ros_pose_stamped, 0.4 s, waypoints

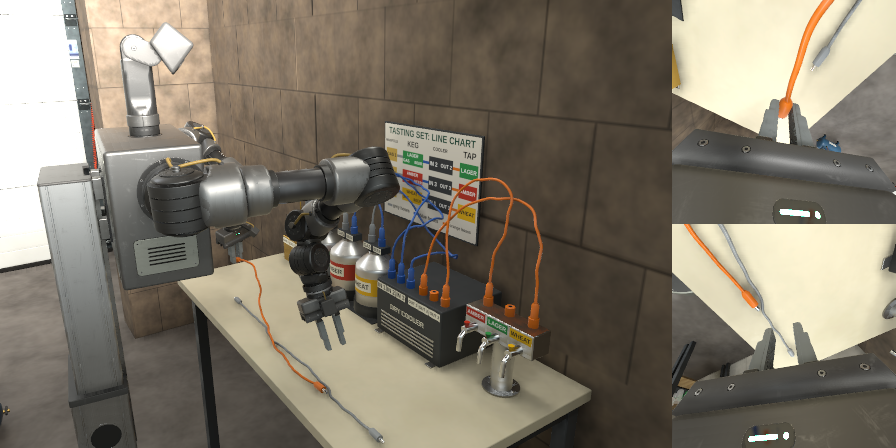R 400 -171 126, 16 -27 -95, 98 -4 18, 26. L 333 450 138, 8 25 -96, -92 -35 -16, 15. Base. Camera -73 -1210 785, 40 86 -30, 90 -43 -2
right_pose: {position: {x: 0.4001, y: -0.1715, z: 0.1261}, orientation: {x: 0.720, y: 0.675, z: -0.032, w: 0.155}}
right_gripper: {position: 0.0262}
left_pose: {position: {x: 0.3334, y: 0.4502, z: 0.1383}, orientation: {x: -0.820, y: 0.557, z: 0.040, w: 0.127}}
left_gripper: {position: 0.0153}
base: {forward: 0.0000, left: 0.0000, turn_left: 0.000}

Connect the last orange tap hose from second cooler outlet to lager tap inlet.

right_pose: {position: {x: 0.3466, y: -0.1373, z: 0.0732}, orientation: {x: 0.635, y: 0.725, z: -0.082, w: 0.254}}
right_gripper: {position: 0.0270}
left_pose: {position: {x: 0.3332, y: 0.4515, z: 0.1378}, orientation: {x: -0.820, y: 0.557, z: 0.039, w: 0.127}}
left_gripper: {position: 0.0004}
base: {forward: -0.0002, left: 0.0000, turn_left: 0.000}
